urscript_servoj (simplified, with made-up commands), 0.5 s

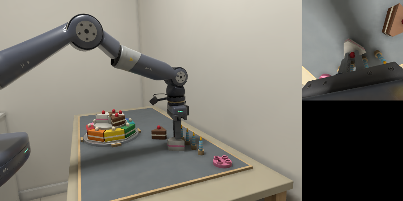R joints -15 73 38 0 69 15, 682 165 63, 0 0 -100, 0 100 0, 15. Torso joints 548. Base. Camera 484 -577 348, 14 97 -19, 99 -15 -5
servoj([-0.2601, 1.2777, 0.6618, -0.0032, 1.2012, 0.2617])
rq_move(221)
set_torso([0.548])
set_base([0.000, 0.000, 0.0000])

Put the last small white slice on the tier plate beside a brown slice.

servoj([-0.2598, 1.2618, 0.6624, -0.0044, 1.2188, 0.2616])
rq_move(232)
set_base([0.000, 0.000, -0.0001])
